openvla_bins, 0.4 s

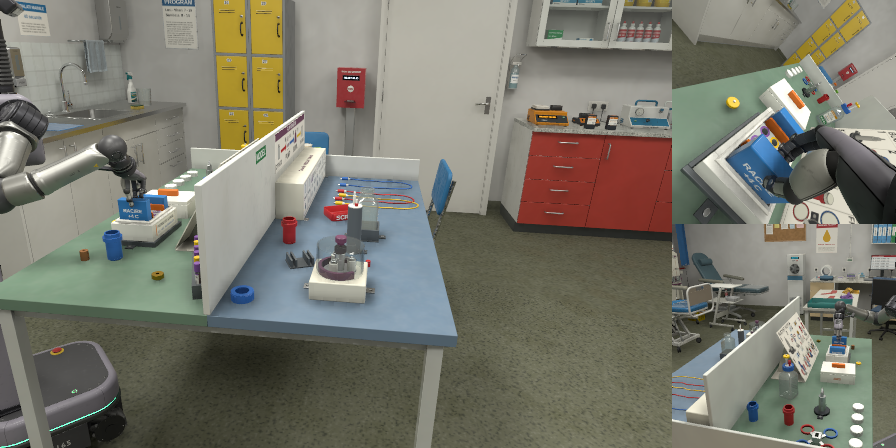R -593 -66 1386, -3 94 34, 10 -33 94, 20, tips 12 22 104, 20 54 105, 5 54 105, -8 36 47. Base. Camera 560, 3 -94 -34

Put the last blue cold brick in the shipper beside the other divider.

128 135 131 128 128 128 15 128 128 128 128 128 128 128 128 128 128 128 128 128 128 128
